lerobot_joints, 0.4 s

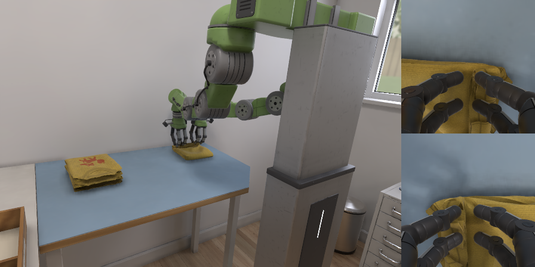R joints -11 35 24 41 143 121 -30, 641 -72 852, 0 8 -100, -100 0 0, 13, tips 18 -15 146, 18 14 146, -18 14 146, -18 -15 146. L joints -14 37 25 35 145 118 -26, 641 42 852, 0 -8 -100, 100 0 0, 12, tips 19 14 146, 18 -13 146, -18 -13 146, -18 13 146. Torso joints 699. Base. Camera -511 676 1282, 80 -54 -27, -54 -84 7
{"right_j1.pos": -10.7, "right_j2.pos": 34.9, "right_j3.pos": 23.7, "right_j4.pos": 40.7, "right_j5.pos": 143.0, "right_j6.pos": 121.3, "right_j7.pos": -30.1, "right_grip.pos": 11, "right_thumb_x.pos": 18.1, "right_thumb_y.pos": -15.1, "right_thumb_z.pos": 146.5, "right_index_x.pos": 18.4, "right_index_y.pos": 14.3, "right_index_z.pos": 146.0, "right_middle_x.pos": -18.4, "right_middle_y.pos": 14.3, "right_middle_z.pos": 146.3, "right_ring_x.pos": -18.4, "right_ring_y.pos": -14.6, "right_ring_z.pos": 146.1, "left_j1.pos": -13.5, "left_j2.pos": 37.2, "left_j3.pos": 25.0, "left_j4.pos": 34.5, "left_j5.pos": 145.1, "left_j6.pos": 117.7, "left_j7.pos": -25.7, "left_grip.pos": 9, "left_thumb_x.pos": 18.8, "left_thumb_y.pos": 14.4, "left_thumb_z.pos": 146.2, "left_index_x.pos": 18.4, "left_index_y.pos": -13.3, "left_index_z.pos": 146.4, "left_middle_x.pos": -18.4, "left_middle_y.pos": -13.2, "left_middle_z.pos": 146.0, "left_ring_x.pos": -18.4, "left_ring_y.pos": 13.1, "left_ring_z.pos": 146.0, "t1.pos": 699.3, "forward.pos": 0.0, "left.pos": 0.0, "turn_left.pos": 0.0}

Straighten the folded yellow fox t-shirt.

{"right_j1.pos": -10.7, "right_j2.pos": 35.7, "right_j3.pos": 20.9, "right_j4.pos": 40.2, "right_j5.pos": 145.2, "right_j6.pos": 117.2, "right_j7.pos": -28.0, "right_grip.pos": 12, "right_thumb_x.pos": 18.1, "right_thumb_y.pos": -15.5, "right_thumb_z.pos": 146.6, "right_index_x.pos": 18.4, "right_index_y.pos": 15.2, "right_index_z.pos": 146.3, "right_middle_x.pos": -18.4, "right_middle_y.pos": 14.9, "right_middle_z.pos": 146.1, "right_ring_x.pos": -18.4, "right_ring_y.pos": -15.0, "right_ring_z.pos": 146.0, "left_j1.pos": -13.5, "left_j2.pos": 38.3, "left_j3.pos": 21.7, "left_j4.pos": 34.1, "left_j5.pos": 147.2, "left_j6.pos": 113.7, "left_j7.pos": -23.8, "left_grip.pos": 12, "left_thumb_x.pos": 18.7, "left_thumb_y.pos": 15.6, "left_thumb_z.pos": 146.6, "left_index_x.pos": 18.4, "left_index_y.pos": -15.1, "left_index_z.pos": 147.0, "left_middle_x.pos": -18.4, "left_middle_y.pos": -15.0, "left_middle_z.pos": 146.6, "left_ring_x.pos": -18.4, "left_ring_y.pos": 15.1, "left_ring_z.pos": 146.7, "t1.pos": 699.3, "forward.pos": 0.0, "left.pos": -0.1, "turn_left.pos": 0.0}
